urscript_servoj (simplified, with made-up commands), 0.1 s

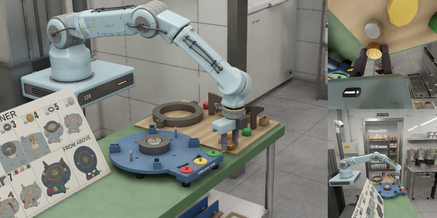R joints 1 73 9 55 -27 61 4, 736 32 24, 0 0 -100, 22 98 0, 34. Torso joints 539. Base. Camera 1540 -1277 746, -59 72 -37, 78 62 -4
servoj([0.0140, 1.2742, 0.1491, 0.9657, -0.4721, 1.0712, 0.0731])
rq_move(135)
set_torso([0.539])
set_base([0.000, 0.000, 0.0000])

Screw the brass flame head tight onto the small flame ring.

servoj([0.0198, 1.2417, 0.1570, 0.9882, -0.4822, 1.0845, 0.0288])
rq_move(252)
